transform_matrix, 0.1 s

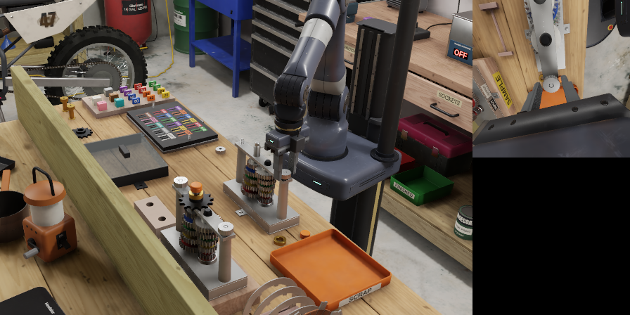R 425 182 171, 0 0 -100, -100 1 0, 41. Base. Camera 1420 1095 959, -59 -65 -49, -75 66 3
matrix: -0.006 -1.000 -0.004 0.425 -1.000 0.006 0.000 0.182 0.000 0.004 -1.000 0.171; gripper: 0.041
base: 0.000 0.000 0.000

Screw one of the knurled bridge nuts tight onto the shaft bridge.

matrix: -0.020 -1.000 -0.003 0.425 -1.000 0.020 -0.001 0.182 0.001 0.003 -1.000 0.171; gripper: 0.042
